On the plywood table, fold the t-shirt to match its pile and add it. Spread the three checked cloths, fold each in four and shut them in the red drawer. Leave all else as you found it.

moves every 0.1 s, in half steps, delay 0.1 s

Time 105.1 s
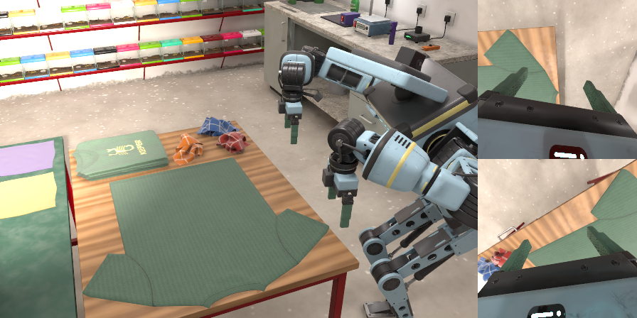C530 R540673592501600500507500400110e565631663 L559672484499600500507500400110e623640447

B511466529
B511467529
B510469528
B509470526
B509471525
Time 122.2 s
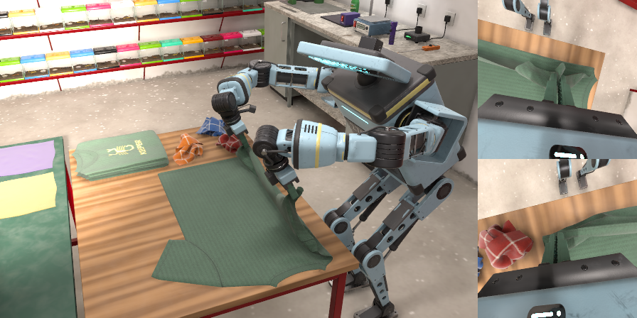C530 R504707636538592514535500406003e519654697 L536688524539591514535500406005e591639506

R509502503 L509500503 B505500500
R511500504 L511500502 B506500500
R511500504 L511500504 B507500500
R513500506 L515500506 B508500500
R515500506 L517500505 B509500500
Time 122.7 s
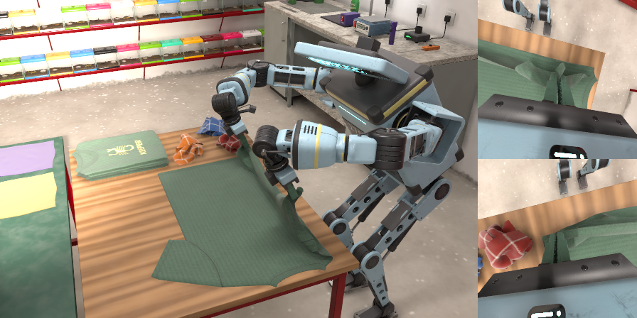C530 R504708636538592514535500406003e516654698 L536687525538591514535500406005e591639503

R517500507 L517500505 B509500500
R519500507 L519500507 B510500500
R522500509 L522500509 B511500499
R524500508 L522500509 B513500499
R524500508 L524500508 B514500500
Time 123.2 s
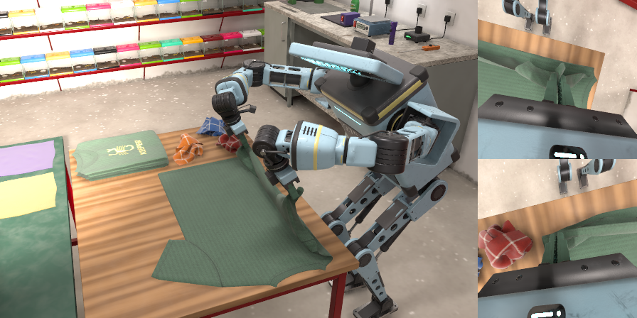C530 R504707636538592514534500406003e511654700 L536688525538591514535500406005e589639497

R524500508 L526500508 B514500500
R526500510 L528500510 B514500500
R528500512 L528498512 B515500500
R528500512 L528498512e524494488 B516500500
R528500510 L528500512e526494488 B516500499
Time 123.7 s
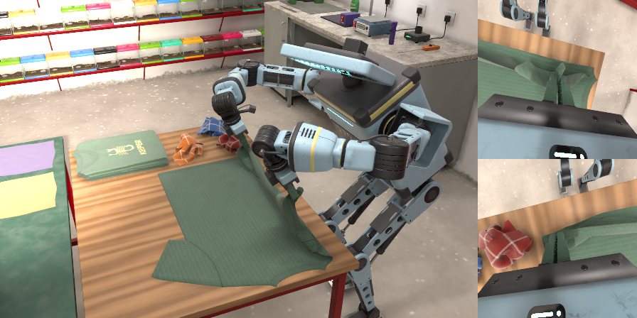C530 R504707636538592514534500406003e505654702 L536687524538591514535500406005e588638491

R530500511e504494513 L530500511e522498488 B516500499
R530500511500498500500e505492515 L532500511e524498488 B516500500
R530500511 L532500511 B517500500
R530500511 L530500511 B517500500
R530500511 L530498511 B517499500
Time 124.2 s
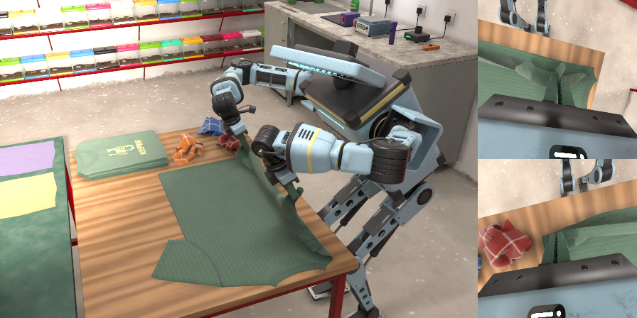C530 R504707636538592514535500406003e498653704 L536688524538591514535500406005e585638485

R530500511 L532500511 B517499500
R531500513 L532500511 B517500500
R530500511 L530500511 B517500499
R530500509 L530500511 B517500499
R530500511 L530500511 B516500500
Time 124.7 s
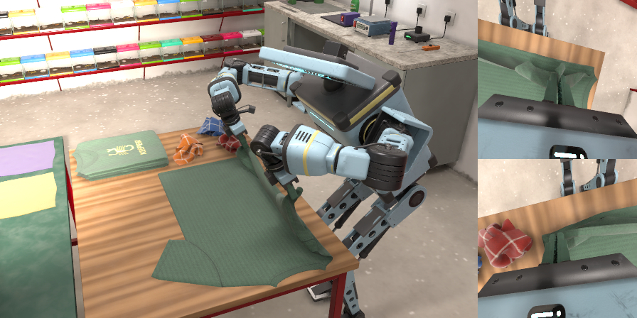C530 R504707636538591514535500406003e491654705 L536688524538591514534500406005e582638479

R528500512 L528500512 B515500500
R528500510 L528498510e519494495 B515500500
R526500510 L528498510 B515500500
R524500510 L526500510500498500500 B514500500
R524500508 L524500508 B513500500
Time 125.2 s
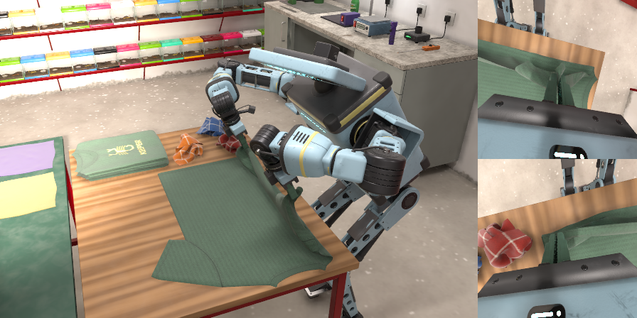C530 R503707636538591514535500406003e486654705 L536687524538591514534500406005e580638475

R526500508 L524498508 B513500500
R522500509e505492503 L522500509 B512500499
R519500507 L519500507 B511500499
R517502507 L519500507 B510500500
R517502507 L519502505 B509500500
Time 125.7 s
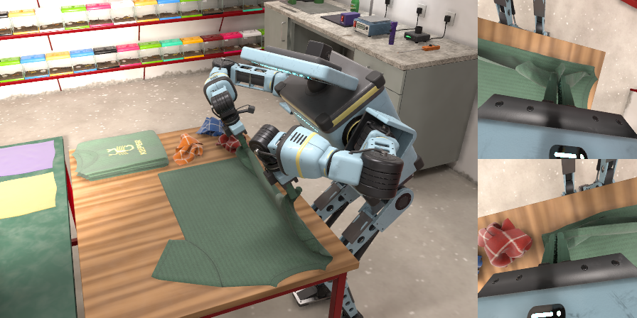C530 R503707635538591514535500406003e480653705 L535688524538591514535500406005e577637471

R515498506 L515498506 B508500500
R513500506 L513498504 B507500500
R511500504 L511500504 B506500500
R509500503 L509500505 B505500500
R507500503 L507500503 B504500500
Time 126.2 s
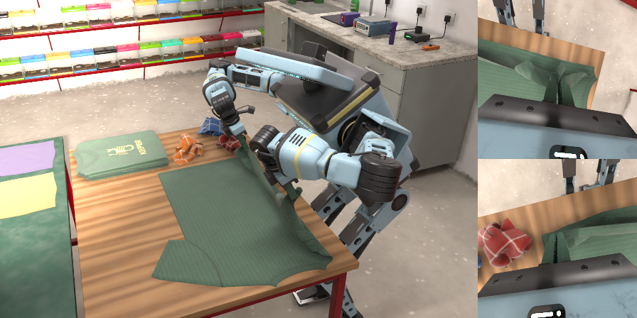C530 R503708635538591514535500406003e477654705 L535688524538591514535500406005e575638469

R504500501 L504500501 B503500500
hold
R502500500
hold
hold
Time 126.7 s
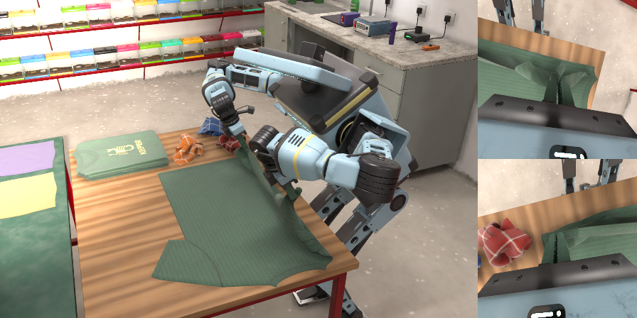C530 R503708635538591514535500406003e477654705 L535688524538591514535500406005e575638469

hold
hold
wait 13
R498504498502500498500 L496506499502500498500e494512501
R496508499503500493500 L489514496503500493500
R491510497504500489500 L480524491504500489500
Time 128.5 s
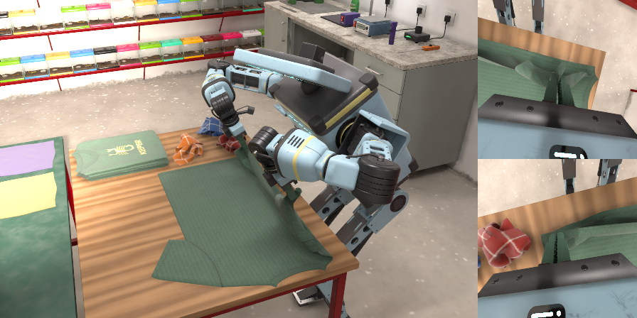C530 R503709635540590515535500406003e476656704 L534689524540590515535500406005e573640469

R489512496506500485500 L474530490504500485500
R489518498507500483500 L472538490505500483500
R487518496507500483500 L472540490507500483500
R489518496507500483500 L474542490507500483500
R489520498507500483500 L476542490507502483500
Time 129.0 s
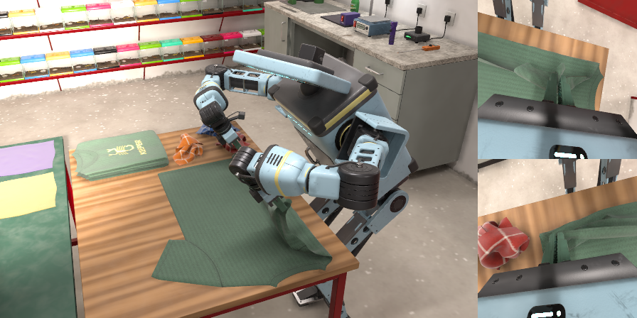C530 R500713634554582520534500406003e474660700 L527699521554582520535500406005e563645471

R489520498506500485500 L476542490506502485500
R489520498504500489500 L476544490504500489500e467518512
R491518497505498491500 L476546492503500491500e467518512
R492518499505498491500 L478546491503500491500e470522513
R492520499503500491500 L481546493503500491500
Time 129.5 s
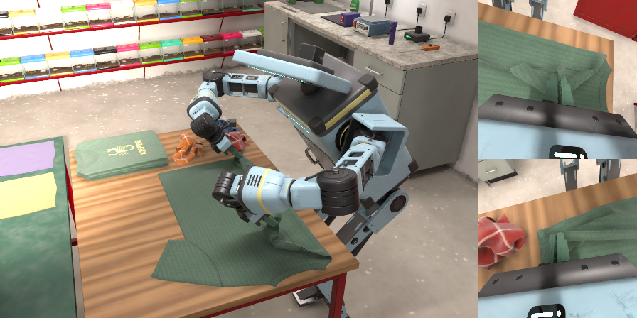C530 R497718634563574524535500406003e472664696 L520711518563574523535500406005e553651475

R492518499503500493500 L483542493503500493500
R496514499501500496500 L487534494501500496500
R498508498501500496500 L491524497
R498504500 L496512499500500500500
hold
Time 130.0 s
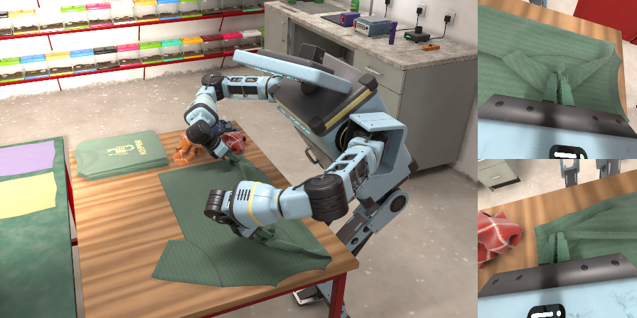C530 R496721633567570525535500406003e472667694 L517719517566571524535500406005e549656477

L500500500
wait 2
R499500504500500500510 L500500500500500500504
R495500509500500500523 L500500500500500500521
R492500515 L498500498
R491500518500500500523 L496500499500500500524
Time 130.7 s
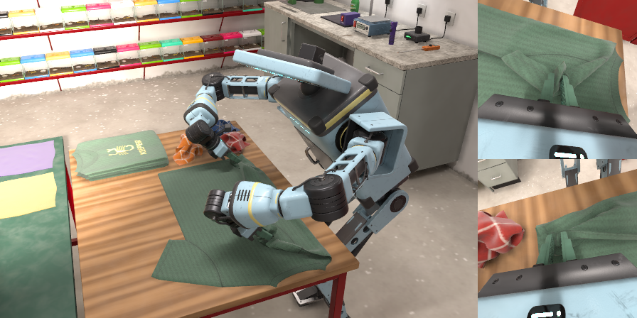C530 R495721635566571525535500406026e472666696 L517719517566571524535500406026e549656477

R490500514 L494500499
R488500510500500502511 L489500496500500500511
R478494502499500504500 L476494490498500502500
R466486493497500507503 L463486486497500507503
R460478489497500509500e494478489 L457478485497500509500
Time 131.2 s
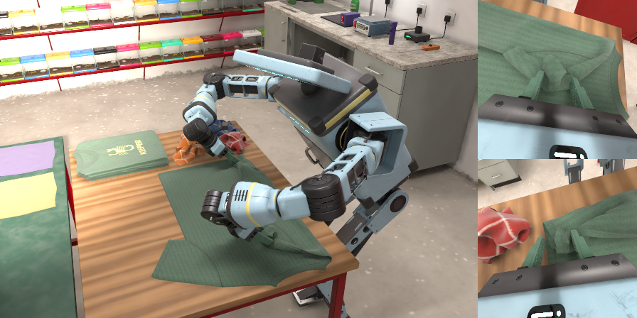C530 R491720637565572524535500406054e473665697 L513718516565572524535500406054e546656479

R462472488498500511500 L457474485495500509500e486482512
R465470488496500513500 L463472486494500513500e489472510
R469468487494500515500 L470470489494500515500e497474505
R472464488494500515500 L474468490494500515500
R474462488494500515500 L474466488495500517500
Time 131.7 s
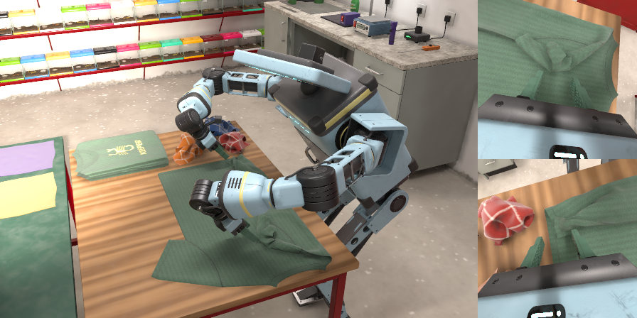C530 R481712634556580521535500406054e472659696 L503710512557580521535500406054e544650481

R474458488492500515500 L476462490495500517500
R476452488493500517497 L481458493492500515497
R480452489494500515500 L485458494494500515500
R486454488496500513500 L487460496494500513500
R490462489496500511500 L491468497496500511500
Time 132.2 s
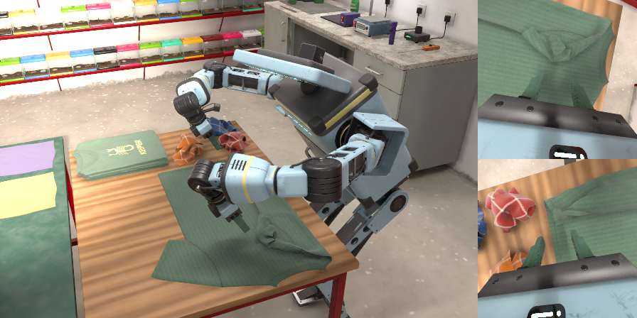C530 R474700631544588516535500406051e473652696 L497699510544588516535500406051e547644480

R493472493497500509500 L496478499497500507500
R496486499 L500488500499500504500
L500496500
hold
hold
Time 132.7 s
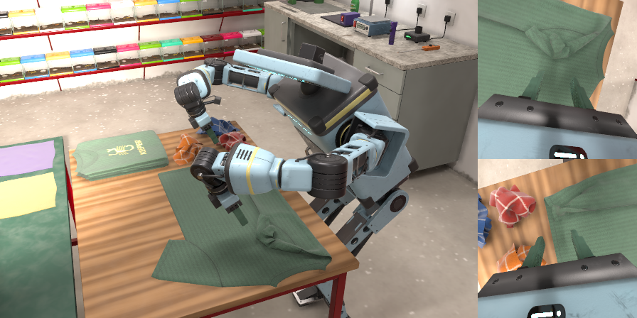C530 R473695630540591515535500406051e473650695 L497695510539591514535500406051e549642479

R494502499498496500500 L505502503500506500500e502492502
R487504496496494503500 L509504505502512502500
R479504493497490505500e496496488 L511506506503520506500
R472506490495486505500e496494487 L515508508503526508500
R468508489495486507500 L520510511504530510500
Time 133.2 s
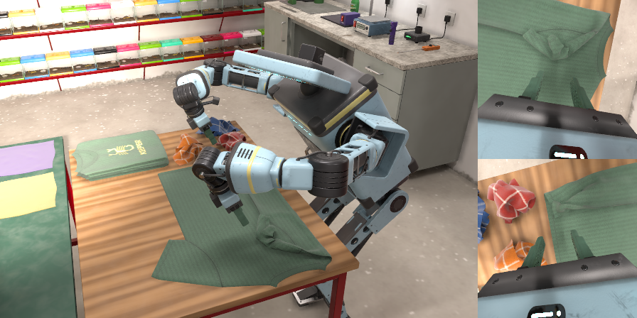C530 R470696629537592515540499408051e472650694 L498696511538592511524502403051e550641479

R466508491495486507497 L520510511506532509497
R464506490493484507500 L520508511506532509500
R464508490493482507500 L520510511506532509500
R464508490493484507500 L520510511504532510500
R464506488493484507500 L520510511503532508500
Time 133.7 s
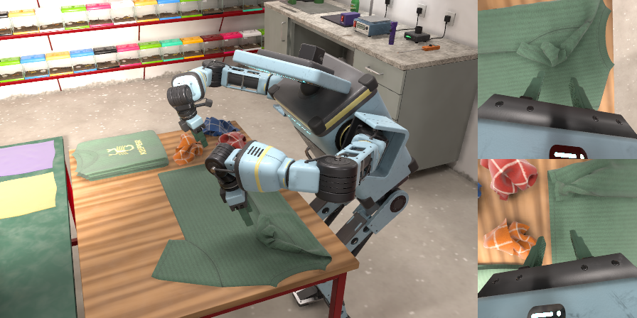C530 R460698626529595514554496416048e471651690 L504699514532595505493507400048e555643475

R464506488493484507500 L518510513503532508500
R466508489493484507500 L518510513506532509497
R466508489495484507497 L520510511506532509500e519500491
R464508488495484507500 L520510511504532510500
R464508488493484507500 L520510513504532510500
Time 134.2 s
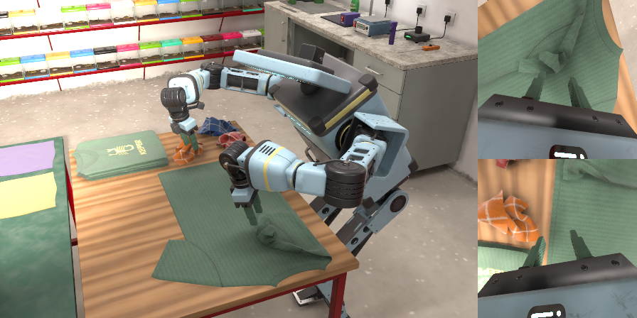C530 R451700623522597512565495424047e470652687 L509702517526597500466509406045e558644473

R466508489493484507500 L520510513505532507500
R466506489493484509500 L518510513505532507500
R464506488493484509500e499498492 L518510511506532509497
R464506490493484507500e499498492 L520510513506532509500
R464506490493484507497e496500487 L520508513504530510500
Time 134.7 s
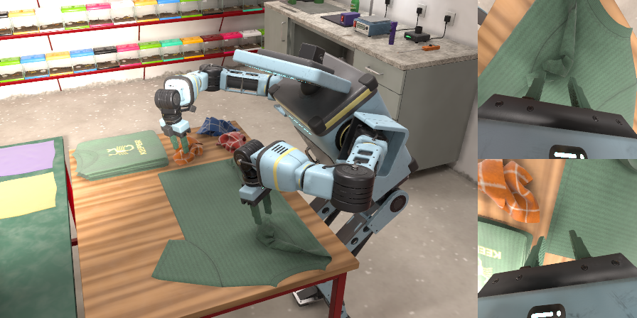C530 R440702620512599509577496436045e469652684 L515705520516599497436508424042e564647470

R465506488493484507500e498502488 L518508513504532510500e517500495
R465508488493484507500 L518510513506532509500
R464506488493484507500 L518510513506532509500
R466508489495484507500 L520510513503532508497
R468506489495486507500 L518508513503530508500
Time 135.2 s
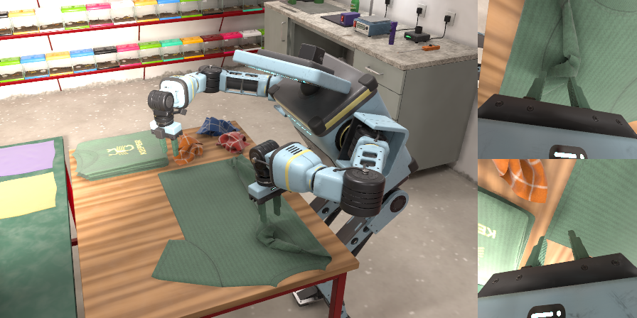C530 R430704617505600504586497449042e468653680 L520707524506600498415504447041e569648468

R470506489495486507497 L516508513505526507500
R474504492495490505500 L512506510503522506500
R483502495496492503500 L509504507501516504500
R491502497498496502500
hold
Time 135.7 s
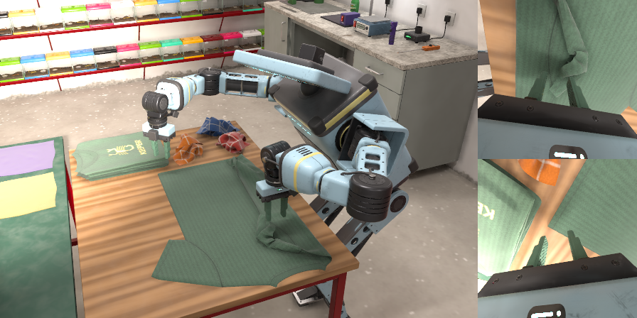C530 R424705615501600500591499459039e468654678 L524709526500600499406500465039e572650467

hold
hold
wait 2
L495510497
L491518493502500500497
L488526492
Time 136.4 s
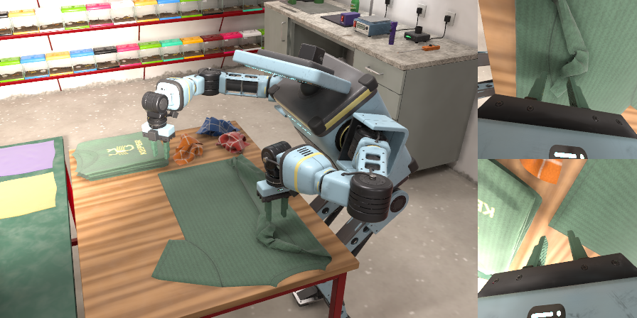C530 R424705615500600500591500458039e468654678 L523710526500600499406500465039e572651467

L488530492
L491534493e496508501
L495534497
L500528500
L500522500
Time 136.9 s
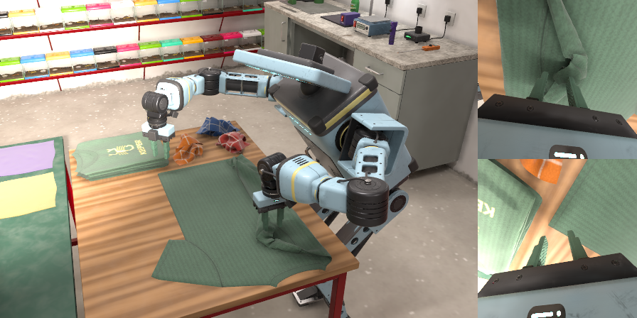C530 R424705615500600500591500458039e468654678 L521719524501600500406501465036e571654467

L500514500
hold
hold
hold
L498500498500500502492
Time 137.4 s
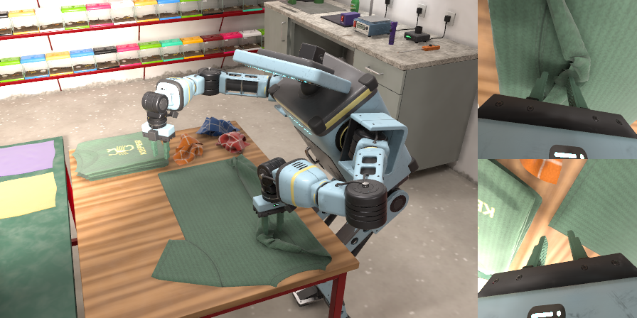C530 R424705615500600500591500458039e468654678 L521721524501600500406501465036e571655467

L496500499500500500484
L496500499500500500500
L494500499500500500490
L493500497500500500490
L493500497500500500497
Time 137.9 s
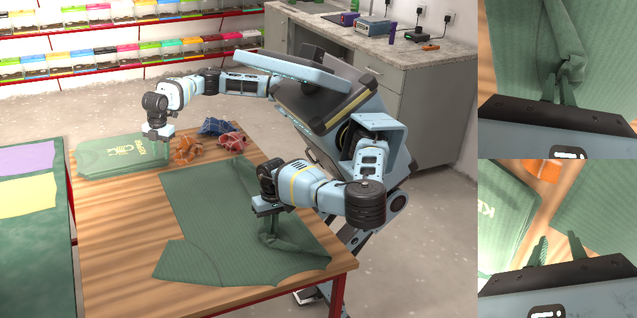C530 R424705615500600500591500458039e468654678 L519721524500600500406500465011e570655467

L493500497
L496500499500500500495
L496500499
L496502499
L496502499
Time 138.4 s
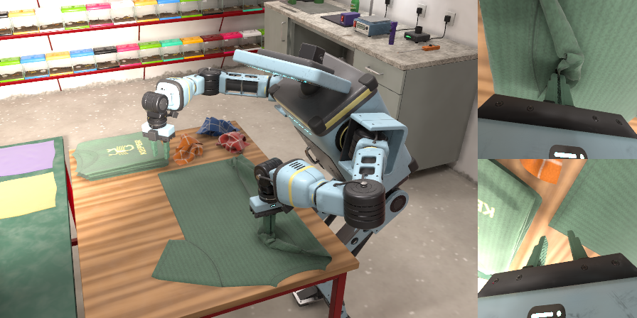C530 R424705615500600500591500458039e468654678 L518721523500600500406500465003e569655467

hold
hold
hold
L504488497
L505474495
L507458495
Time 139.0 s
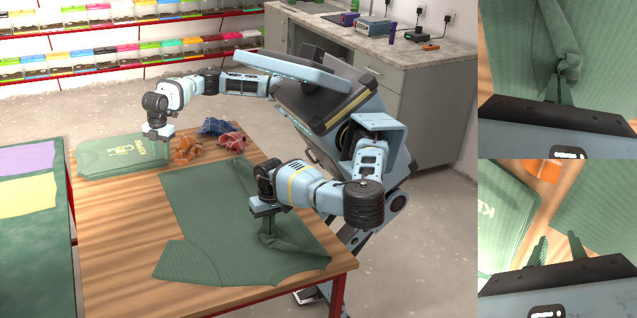C530 R424705615500600500591500458039e468654678 L518719523500600500406500465003e571654467

L507446493
L507442491
L504440489e514470502
L502440489
L498440488
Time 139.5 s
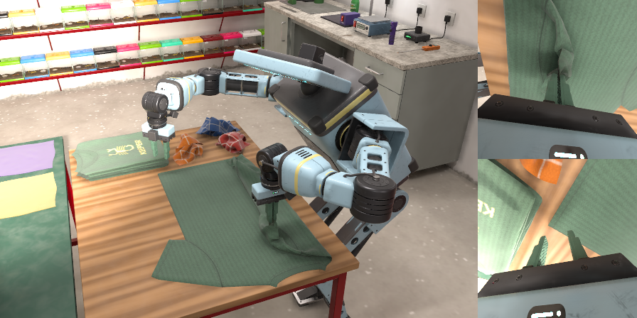C530 R424705615500600500591500458039e468654678 L519704521500600500406500465003e575647467

L494442487
L491446485
L492456487
L494470491
L497484496
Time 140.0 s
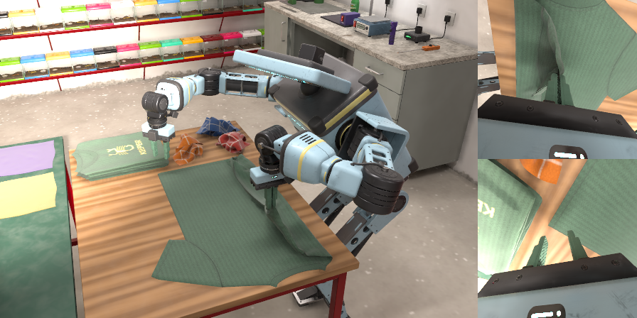C530 R424705615500600500591500458039e468654678 L518690517500600500406500465003e576644467

L498494498
hold
L500500500
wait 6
L500502500
L493506497501500496500
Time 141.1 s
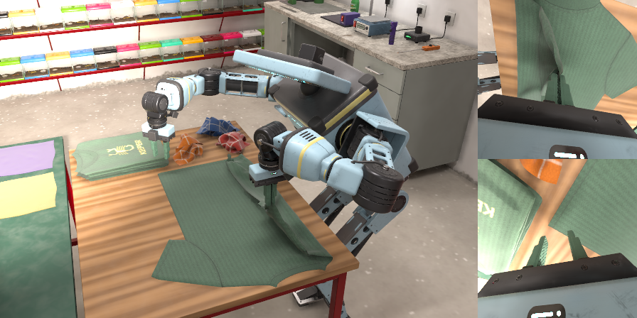C530 R424705615500600500591500458039e468654678 L518689517500600500406500465003e576643467

L487512494502500489500
L480522489505500483500
L473530486508500476500
L471534485510500474500e457506511
L473536486512500472500
